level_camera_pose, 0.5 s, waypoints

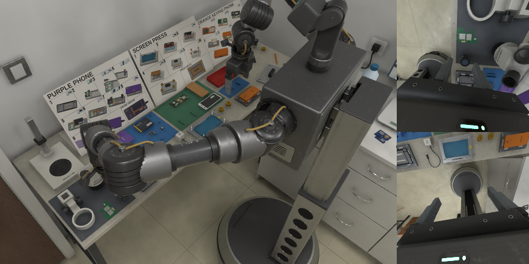R 150 814 963, 0 100 0, 62 0 78, 110. L -303 1019 631, 1 100 0, -61 1 79, 47. Base. Camera 1967, 0 75 66, 100 0 0
R538703491500600500562500578110 L424755408501600500439501579047 B500500500

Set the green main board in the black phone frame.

R537703491 L416774402500600500425500566047 B500500501
